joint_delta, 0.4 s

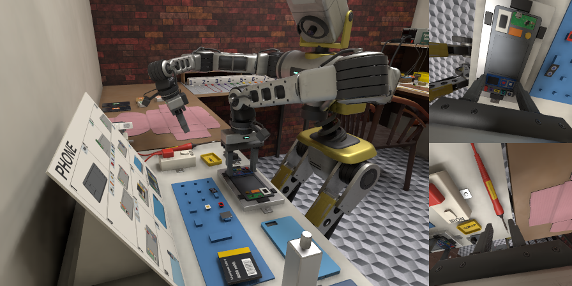R joints 93 30 -93 75 -71 102 -127, 465 -157 87, -34 4 -94, -11 -99 0, 33. L joints 104 33 -112 113 97 -73 -20, 384 108 33, -2 1 -100, 99 -10 -2, 61. Torso joints 318. Base. Camera 743 719 409, -38 -84 -39, -91 41 0

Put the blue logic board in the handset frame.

L496498499496497502499498 B500500500
